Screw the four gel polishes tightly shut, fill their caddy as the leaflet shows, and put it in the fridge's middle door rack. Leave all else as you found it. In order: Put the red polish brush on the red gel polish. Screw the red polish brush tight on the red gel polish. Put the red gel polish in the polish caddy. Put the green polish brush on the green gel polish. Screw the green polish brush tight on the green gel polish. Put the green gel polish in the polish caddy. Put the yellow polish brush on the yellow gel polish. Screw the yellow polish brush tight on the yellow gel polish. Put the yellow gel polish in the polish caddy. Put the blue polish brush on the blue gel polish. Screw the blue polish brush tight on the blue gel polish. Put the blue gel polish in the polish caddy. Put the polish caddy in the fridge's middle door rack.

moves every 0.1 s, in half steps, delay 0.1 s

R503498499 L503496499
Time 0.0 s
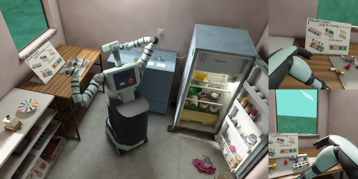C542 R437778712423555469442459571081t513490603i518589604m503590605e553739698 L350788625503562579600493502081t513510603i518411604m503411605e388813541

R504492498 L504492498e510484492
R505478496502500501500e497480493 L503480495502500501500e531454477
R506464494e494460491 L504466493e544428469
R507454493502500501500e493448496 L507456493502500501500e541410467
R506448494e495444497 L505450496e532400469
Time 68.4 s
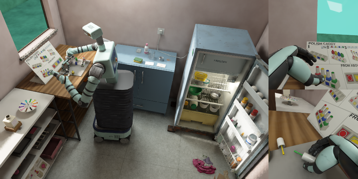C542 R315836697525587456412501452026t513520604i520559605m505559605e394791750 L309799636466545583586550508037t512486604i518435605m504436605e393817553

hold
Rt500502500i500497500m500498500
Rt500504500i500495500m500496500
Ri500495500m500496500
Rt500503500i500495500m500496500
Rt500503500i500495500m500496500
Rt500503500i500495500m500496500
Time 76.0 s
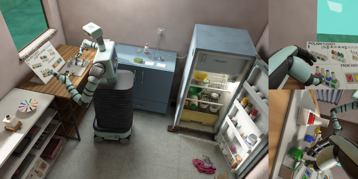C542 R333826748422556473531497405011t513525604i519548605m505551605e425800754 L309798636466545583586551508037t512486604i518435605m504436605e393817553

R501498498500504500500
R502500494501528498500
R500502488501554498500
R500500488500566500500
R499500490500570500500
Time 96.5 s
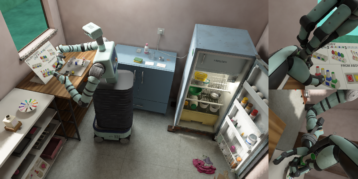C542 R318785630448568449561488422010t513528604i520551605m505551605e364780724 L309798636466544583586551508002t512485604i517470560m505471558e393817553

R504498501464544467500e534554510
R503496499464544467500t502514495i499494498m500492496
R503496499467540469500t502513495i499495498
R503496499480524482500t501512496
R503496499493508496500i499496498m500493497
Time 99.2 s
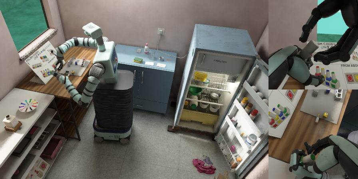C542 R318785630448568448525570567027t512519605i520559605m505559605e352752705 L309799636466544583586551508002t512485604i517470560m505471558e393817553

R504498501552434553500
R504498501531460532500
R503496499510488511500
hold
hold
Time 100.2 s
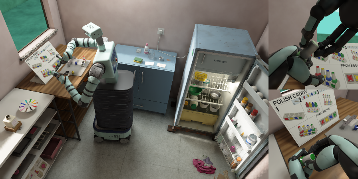C542 R318785630447568449469540586016t513525605i520554605m505554605e352753703 L309799636466544583586550508002t512485604i517470560m505471558e393817553

Rt504529486i498486495m499486493
Rt503528486i498486495m499486494
R502496501498504496500t503528486i498486495
R503496502485520486500
R503496502471536474500
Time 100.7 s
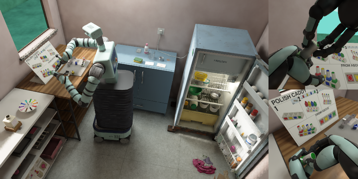C542 R318785630447568449473543586009t513530603i521551605m504551604e352753703 L309799636466545583586551508002t512485604i517470560m505471558e393817553

R502496501467542469500m501486493
R502496501467544467500
R503498502465544465500
R502498504464544467500
R502496504464544467500e503518514
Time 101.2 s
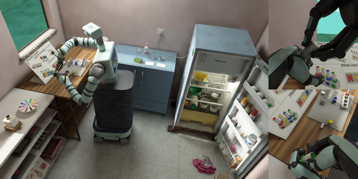C542 R318785630448569450524569569008t511530603i522550604m506552605e352750703 L308799636466545583586551508002t512485604i517470560m505471558e393817553

R502496504464546467500
R502498501466546468500t507527486
R502498501464544467500
R502498504464544467500
R502498504466544468500
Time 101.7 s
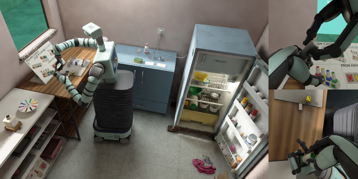C542 R318785630448568449568569523008t511530603i522550604m506552605e353755708 L309799636466545583586551508002t512485604i517470560m505471558e393817553

R503498502464544467500
R503498502464546467500t508526487
R503498502464546467500
R503498502464544467500
R503498502465544465500
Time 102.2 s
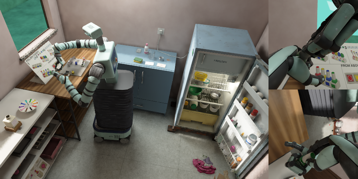C542 R318785630448568449585542469009t512530603i522551605m506552605e356764715 L309799636466544583586551508002t512485604i517470560m505471558e393817553

R503498502467546467500
R503498502466546468500
R503498502463544469500
R503498502464546467500
R503498499464546467500t511525487
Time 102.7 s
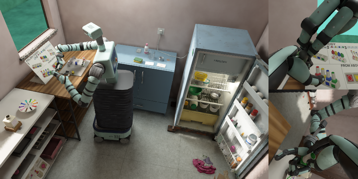C542 R318785630448569449568498427008t509530603i522550604m507553605e362776722 L309798636466545583586551508002t512485604i517470559m505471558e393817553

R503498499464546467500
R503498499464546467500t514525488e535552513
R503496499466546468500
R503496499466542471500t516524488
R503494499478526483500t518524488i496490495
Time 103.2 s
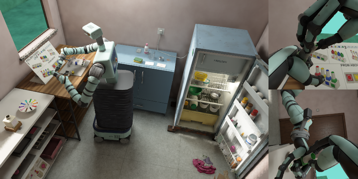C542 R319786630448569450525456414007t506531602i522548604m507553605e371789727 L309798636467545583586550507002t512486604i517470559m505471558e392817552

Rm497484492
R502496501498502499500t519524488i496492496
Ri496491496
Rt512519492i497491497m499489495
Rt505507499i499496499m500497499
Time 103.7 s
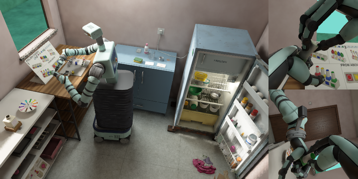C542 R318785630448568449516449415007t509531603i520552605m504548603e374792728 L309799636467545583586550507002t512486604i517470559m505471558e392817552

Rt497500500i500498499m501505502
Rt498499500i501498499m501506502
Rt499498499i500500499m501506501
Rt500498499i500501499m501505500
R504496501498504496500t502493500i500505500m501507500
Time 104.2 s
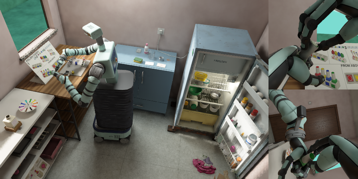C542 R318785630448568449516449415012t506528603i522552604m505553604e374792728 L309799636466544583586551508003t512486604i517470560m505471558e393817553

R503498499485518479500t504487501i500510501m500509501
R502498497472534463500t505490501i499509501m500506501e527548477
R502496497469544456500t504494501i499505501
R503496499468546453500
R500498500467546452500i499500500e541564434
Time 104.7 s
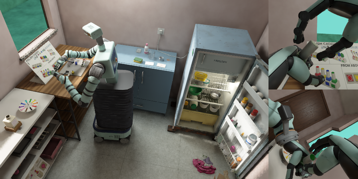C542 R319785630455573448477434428033t511516604i521562605m506562605e379801723 L309799636466545583586550508003t512486604i517470560m505471558e393817553

R499498502467542452500t501500500
R498498503461534451500
R498500503453526451500
R499502504450518453500e531526475
R499502504445514457500e528518497
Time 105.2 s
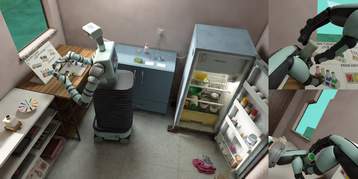C542 R318786630472568432427439469033t512516604i520562605m506562605e389815707 L309799636466544583586550508003t512486604i517470560m505471558e393817553

R500504507441514462500e535520497
R501504506439518465500e540522497
R503506502439520470500e546524492
R504506501435522475500e555528474
R504506501435526479500e570532443
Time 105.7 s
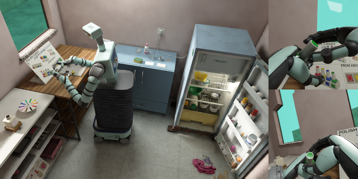C542 R318786630476528407408463513033t512516604i520562605m506562605e400821706 L309799636466545583586550508003t512486604i517470560m505471558e393817553

R506506499440526482500
R506502499463516490500
hold
hold
hold
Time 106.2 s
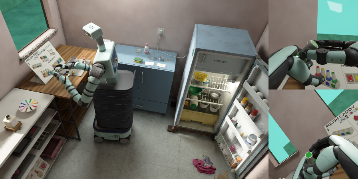C542 R319787630464498407409481536033t512516604i520562605m506562605e415826691 L309798635466544583586551508003t512486604i517470560m505471558e392817553

hold
R503496499498504506500t500502500i500498500m500497500
R504498498500508512500t500504500i500496500m500495500e510500492
R504498498501512513500i500496500m500495500e512500489
R503498499503514514500t500504500i500496500m500495500
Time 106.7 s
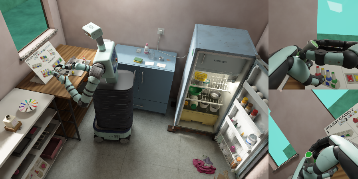C542 R318787630460496409411476540028t512518604i520559605m506558605e416826690 L309798636466544583586551508003t512486604i517470560m505471558e393817553

R503498499503512514500t500503500i500496500m500495500e513502480
R503498499502510508500t500503500i500496500m500495500
Rt500503500i500496500m500495500
R502496501499502502500t500504500i500496500m500500499
R502496501499500502500i500496500
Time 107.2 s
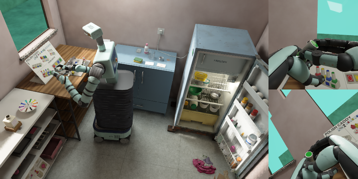C542 R318787630452494412417469547017t513523604i520553605m506553606e419826685 L309798636466544583586551508003t512486604i517470560m505471558e393817553

Rt500504500i500495500
Rt501500500i500499500m500499500
Rt501504499i499498499m499497500
Rt501509498i499496498m499495499
Rt501511497i499494498m499494498
Rm500495498 Lm500498497
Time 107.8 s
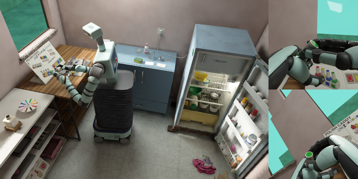C542 R318787630453493412418469547013t513526604i520551605m505552605e419826685 L309799636466544583586551508003t512486604i517470560m505471558e393817553

Rt501511497i499493498m500494498e493500510 L502496501500498500500i500500499m500499499
Rt500508498i499495499m500495499 Lt500501500i500499500m500499500
Lt500501500
Ri499495498m500495498 Lt500499500
R503498502t501508498 L502496501498502499500t500497500
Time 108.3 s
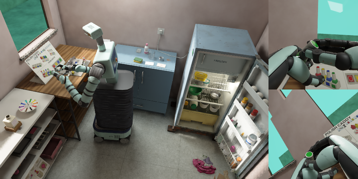C542 R318787630452493412418469547013t512526604i520551606m505552606e419826686 L308798636465544583586551509003t512486604i517470561m505471560e393817553

R504498505 Li500498517m499496517
R510484514e495502523 L502498501500500500500t500499500i501487536m499484535
R519468529e494502539 Lt502501500i501471539m499465541
R527458546503498499500 Lt500501500i501475524m499475525
R533456562508496495500t501511497i499495499 Lt500501500i500484508m499485508
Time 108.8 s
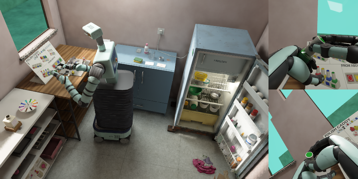C542 R320784633452494412417469547013t513526604i520551605m505551605e419827691 L308799636466544583586550508014t513484604i518458595m504457594e393817553

R538472584514492490500t501512496i499494498m500494498 Lt499501500i500491503m500493503
R541490603520488484500t501513496 L502496501i500493502m500494503
R542498608524488482500 Lt500501500
R542500608524486482500 Li500497501m500497501
R542500608524486482500
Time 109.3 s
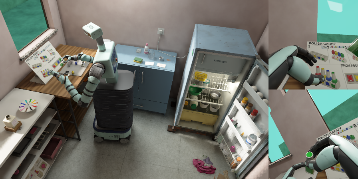C542 R332779660461515409410473534012t513526604i520550605m506551605e420816736 L308798636466545583586550508036t513486604i518437605m504437605e392817553

R542500608524486482500e543350669
R540500607525486480500
R537498601524488482500
R526494570515492488500
R515496539509496494500
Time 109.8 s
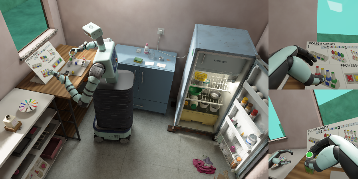C542 R342781687476539411403483518012t513526604i520550605m506551605e432776768 L308798636466545583586550508037t513486604i518436606m504436605e392817553

R510498525506496494500
R510498525505496496500t500508498i500496499m499496498
R510496525507498497500
R510496528507500497500t500509497
R512496525505498496500t500511497i499495499m500495498
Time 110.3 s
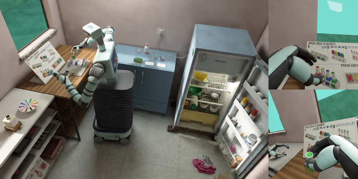C542 R345781696482546413402487514012t513526604i520551605m505551605e435748771 L308798636466545583586550508037t513486604i518436606m504436605e392817553

R513496520505496496500t501512496i499494498m500494498
R513498520506494494500t501512496
R515496529507494493500
R515498536509494494500t500508498i499496499m500496498
R517498540509496494500
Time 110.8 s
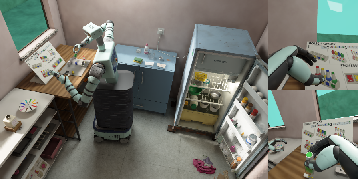C542 R349781703487552415401491510012t513526604i520550605m506551605e437731768 L308798636466545583586550508037t513486604i518436606m504436605e392817553

R517500540510496492500
R518510543511494490500t501509497
R521536552514492490500t501511497i499495498m499495498e517518504
R522566555514494490500t501512496m499494498e506528506
R514592530509496494500t501513496i499494498e478528507
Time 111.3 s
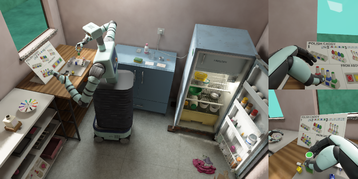C542 R354786716496561421400498504012t512526604i520550605m506551605e444734769 L308798636466545583586550508037t513486604i518436606m504436605e392817553

R506602506e458528509
R502594501
R502580501m500494497
R503560499
R504538498
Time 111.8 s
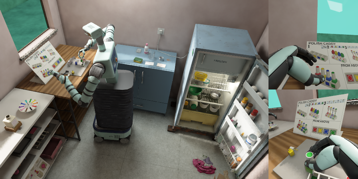C542 R355812721499563422400501502012t512526604i520550605m505551605e437745771 L308799636466545583586550508037t513486604i518436606m504436605e392817553

R504516498
R504502498t501512497
Rt501508498i499496499m500496499
hold
hold
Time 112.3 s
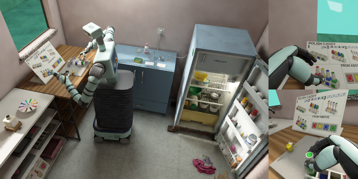C542 R355818721499564423400501502012t512526604i520550605m505551605e436749771 L308798636466545583586550508037t513486604i518436606m504436605e392817553

R501496498508500498500
R499498497516498498500
R499498497514498500500
R501496498512498500500
R503496499507498500500
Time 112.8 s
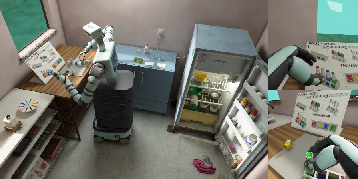C542 R355818721500570428400502501012t513526604i520550605m506551605e434745771 L308798636466545583586550508037t513486604i518436606m504436605e392817553

hold
hold
hold
hold
R502496497
hold
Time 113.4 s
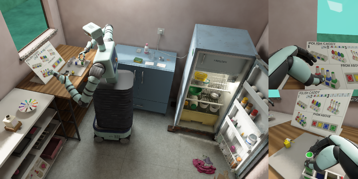C542 R355819721501572431400502500012t513526604i520550605m506551605e433744771 L308798636466545583586550508037t513486604i518436606m504436605e392817553

hold
R504494498
hold
hold
hold
R503500499500502500500
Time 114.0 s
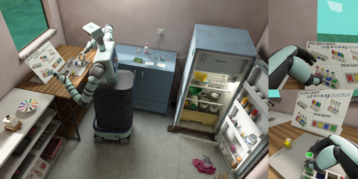C542 R355818720501572431400502500012t513526604i520550605m506551605e433743771 L308798636466545583586550508037t513486604i518436606m504436605e392817553

R503504499500506500500
R504504498
R504506498
R503508499t501510497i499495498m499495498
R503494499t500511497i499494498
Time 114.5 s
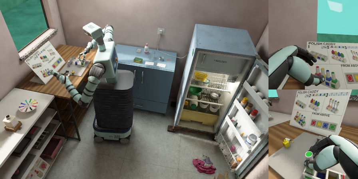C542 R355820720499572430400502503012t514526604i520551606m506551605e433745771 L309798636466545583586550508037t513486604i518436606m504436605e392817553

Rt499512496m500495497
hold
R503496499
hold
hold
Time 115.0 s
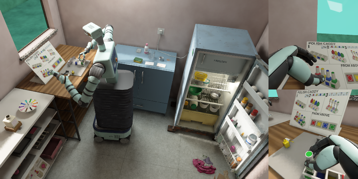C542 R355820721499572430400502503012t513526604i520550605m506552604e433745771 L308798636466545583586550508037t513486604i518436606m504436605e392817553

R501490498t501508498i499495498m499496499
R501486498
hold
R504494498
R503494499499500502500
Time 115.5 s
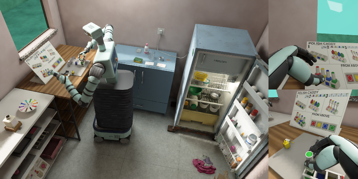C542 R355818720499572430400502503012t513526604i520550605m505551605e433743771 L308798636466545583586550508037t513486604i518436606m504436605e392817553

hold
hold
hold
R502500497501502496500
R501504498500502493500
R501504498
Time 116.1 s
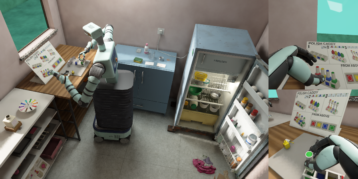C542 R355819720499571430400503504012t513526604i520550605m505551605e433743771 L309798636466545583586550508037t513486604i518436606m504436605e392817553

R503504499
R503506499500500500500
R503506499
R503494499t499510497m500496498
R503492499t499511497
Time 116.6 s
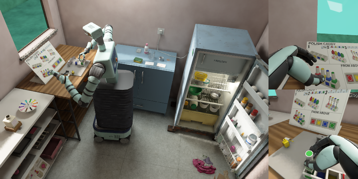C542 R355821720501571430400505504012t514526604i521550605m505551604e432745771 L309798636466545583586550508037t513486604i518436606m504436605e392817553

hold
Ri498495498m500495498
R504496498
hold
Rt501508498i499496499m500496499
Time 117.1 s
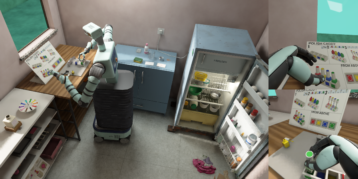C542 R354820721501571430400505504012t512526604i520550605m505551604e432744771 L308798636466545583586550508037t513486604i518436606m504436605e392817553

R504494498
R504490498
R503488499
hold
hold
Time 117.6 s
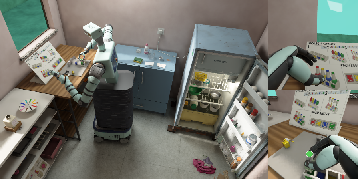C542 R355819720501571430400505504012t513526604i519551605m506551605e432743771 L308798636466545583586550508037t513486604i518436606m504436605e392817553

hold
R504496498506504499500
R506496499512510496500
R506498499512510496500
R504500498509508497500
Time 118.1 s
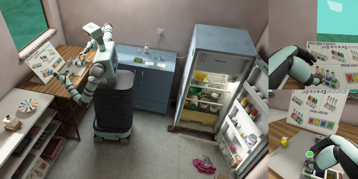C542 R355819721499575434401506509012t513526604i519551605m506551605e431740770 L308798636466545583586550508037t513486604i518436606m504436605e392817553

R503502499
R503506499503502499500
R504508501t500510497
R503496499500500500500t499511497i500495499
R504494501t499512496
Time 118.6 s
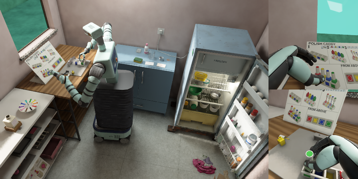C542 R355821721498577437401507512012t513525604i519550605m506551604e429738770 L309798636466545583586550508037t513486604i518436606m504436605e392817553

hold
Ri499494498m500495498
hold
hold
Rt499509497i499495498m499496498
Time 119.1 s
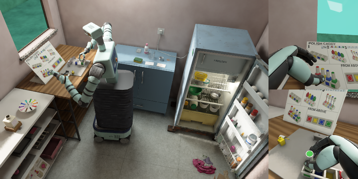C542 R355821721498577436401507512012t513526604i520550605m506551605e429738770 L309798636466545583586550508037t513486604i518436606m504436605e392817553

Rt499508498m499497499
R503492499t500509498i499496499
R504488498
R504490498
hold
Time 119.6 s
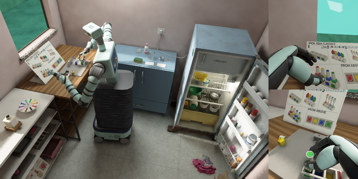C542 R355820721498577436401507512012t512526604i520550606m505551605e429737770 L308798636466545583586550508037t513486604i518436606m504436605e392817553

hold
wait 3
R504494501
hold
hold
hold
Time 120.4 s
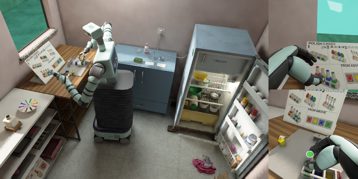C542 R355819721498577436401507512012t512526604i520550606m505551605e429737770 L308798636466545583586550508037t513486604i518436606m504436605e392817553

R504498498501498498500
R502498497505494496500
R502498501510492495500
R502498504e488490497 Le500500500
R500502500504498498500t502511497i499494498m500495498
